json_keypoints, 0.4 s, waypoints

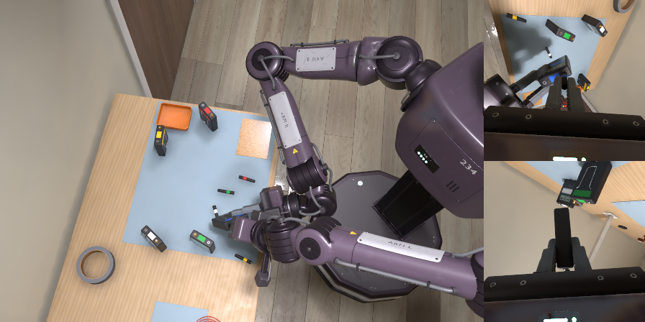R 521 -205 183, 83 -45 -32, 28 84 -47, 22. L 544 -172 258, 16 -52 -84, 65 -58 49, 8. Camera 686 40 1302, -22 -30 -93, -81 58 0
{"right": {"points": [420.8, -150.6, 221.4, 515.1, -222.3, 193.0, 526.6, -187.4, 173.5]}, "left": {"points": [524.9, -109.8, 358.3, 553.5, -180.4, 264.5, 535.2, -164.2, 250.9]}}

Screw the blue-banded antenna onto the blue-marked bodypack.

{"right": {"points": [420.9, -150.9, 221.7, 518.0, -213.9, 188.2, 523.6, -197.1, 178.9]}, "left": {"points": [524.7, -109.5, 357.6, 542.7, -188.8, 267.2, 545.8, -154.6, 246.6]}}
